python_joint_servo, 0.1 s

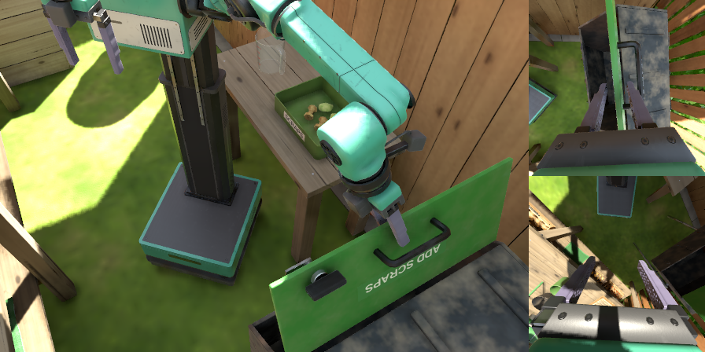R joints 127 17 -81 105 130 -99 94, 328 41 1262, 0 0 -100, 0 100 0, 80. L joints 129 25 131 50 5 60 90, 462 617 1150, -4 44 -90, 68 67 30, 36. Torso joints 856. Camera 849 510 1756, -58 -16 -80, -27 96 0
right.servo_j([2.218, 0.299, -1.406, 1.826, 2.267, -1.721, 1.635])
right.gripper.move(0.080)
left.servo_j([2.259, 0.438, 2.285, 0.880, 0.082, 1.055, 1.580])
left.gripper.move(0.036)
torso.move(0.856)

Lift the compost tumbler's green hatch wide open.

right.servo_j([2.220, 0.299, -1.404, 1.826, 2.269, -1.722, 1.636])
left.servo_j([2.396, 0.339, 2.225, 1.031, 0.075, 1.026, 1.560])
